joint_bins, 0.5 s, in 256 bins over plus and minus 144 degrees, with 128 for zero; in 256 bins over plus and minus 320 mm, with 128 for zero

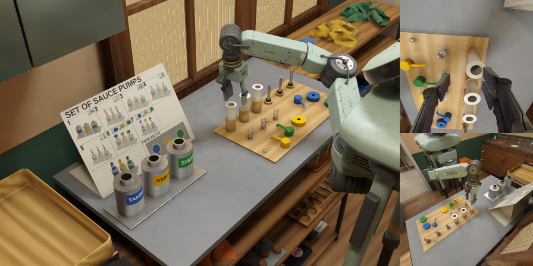R joints 57 110 -75 90 -77 109 -58, 730 -116 158, 1 -17 -99, 100 6 0, 56. Torso joints 609. Base. Camera -124 986 1042, 55 -58 -60, -74 -67 -3

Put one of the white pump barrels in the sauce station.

128 128 128 128 128 128 128 118 128 137 134 124
